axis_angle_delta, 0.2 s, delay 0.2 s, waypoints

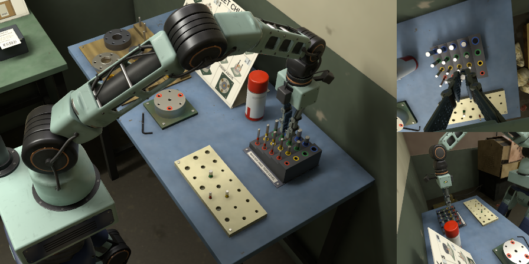R 617 -70 127, 0 2 -100, 0 -100 -2, 11. Base. Camera -52 -704 1080, 35 58 -74, 85 -52 -1

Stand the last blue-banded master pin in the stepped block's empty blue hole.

position: 6.1 -4.8 -1.5; rotation: -0.51 -0.85 0.12 1.1; gripper: 0.0
base: 0.0 0.0 0.0
